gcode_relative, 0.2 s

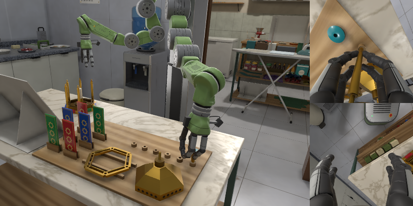R 451 -283 1001, 0 0 -100, 0 100 0, 126, tips 18 -74 147, 18 74 147, -18 74 147, -18 -74 147. L 308 726 876, 17 -3 -98, 16 99 0, 5, tips 19 8 146, 18 -12 147, -18 -4 145, -18 5 145. Base. Camera 716 1288 1315, -41 -84 -35, -90 43 3

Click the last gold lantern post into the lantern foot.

T2 G91 G1 X0.0 Y0.1 Z0.7 A0.0 B0.0 C0.0 S0.0
T2 M100 (thumb) -1.1 0.2 1.2
